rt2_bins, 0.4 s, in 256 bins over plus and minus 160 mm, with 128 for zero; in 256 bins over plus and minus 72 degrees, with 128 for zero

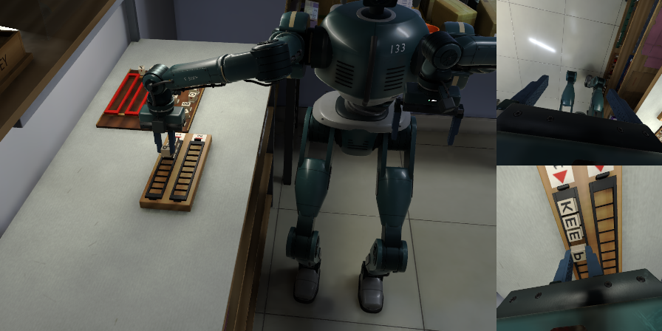R 320 -516 899, 1 0 -100, -6 100 -1, 24. L 398 121 1069, 0 0 -100, 0 -100 0, 110. Base. Camera 1467 -58 1790, -77 -16 -62, -19 98 -1

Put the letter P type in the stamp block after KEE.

0 126 126 119 128 128 128 228 128 128 128 128 128 128 0 128 128 128
